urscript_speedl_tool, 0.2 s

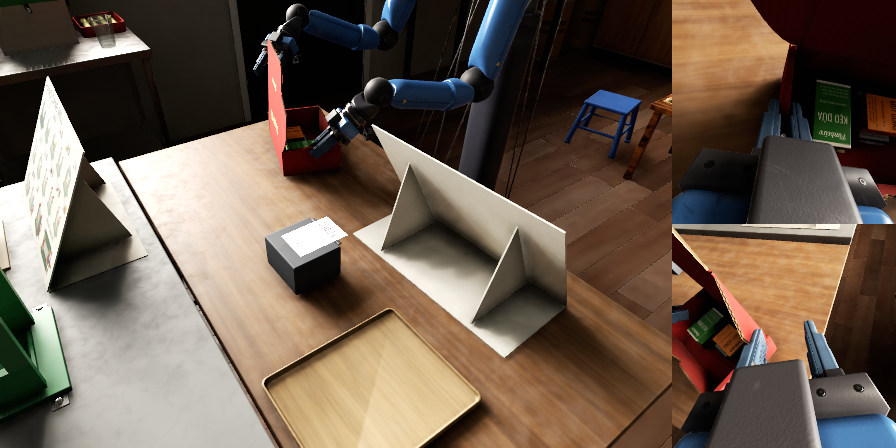R -214 501 1359, -42 50 -76, -88 0 48, 47. L -56 610 1072, -74 64 -19, -25 0 97, 13. Base. Camera 676, 0 63 78, 100 0 0

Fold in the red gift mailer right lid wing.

speedl(in_tool([0.005, -0.066, 0.008, 0.39, -0.01, -0.24]), a=5) # right
rq_move(124) # right
speedl(in_tool([0.000, 0.000, 0.000, 0.00, 0.00, 0.00]), a=5) # left
rq_move(254) # left
set_base([0.000, 0.000, 0.00])
